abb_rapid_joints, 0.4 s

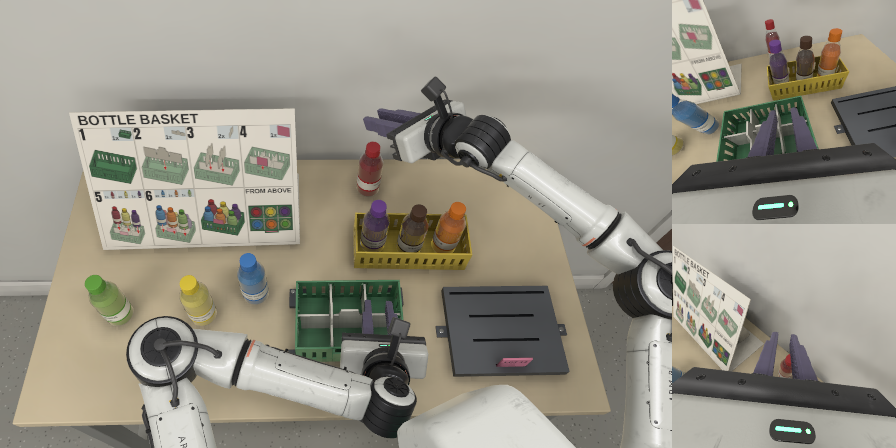R joints 106 22 -95 64 -93 43 19, 755 -55 1087, 73 40 -55, 48 -88 0, 22. L joints 95 17 -97 130 -140 94 103, 451 -12 931, 77 -16 -62, -20 -98 0, 26. Torso joints 278. Base. Camera 112 141 1812, 51 -10 -85, -15 -99 3
T_ROB_R: MoveAbsJ [106.4,22.4,-94.7,63.8,-92.7,43.4,18.7], vmax, fine, tool0;
T_ROB_R: g_MoveTo 22.2;
T_ROB_L: MoveAbsJ [95.5,16.5,-96.8,130.1,-139.9,94.5,103.2], vmax, fine, tool0;
T_ROB_L: g_MoveTo 26.2;
Set_torso [278.1];
Set_base [0.0,0.0,0.0];

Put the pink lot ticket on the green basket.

T_ROB_R: MoveAbsJ [106.5,22.3,-94.6,63.6,-92.6,43.6,18.5], vmax, fine, tool0;
T_ROB_L: MoveAbsJ [98.4,17.1,-93.3,117.2,-134.8,73.1,82.3], vmax, fine, tool0;
Set_torso [276.3];
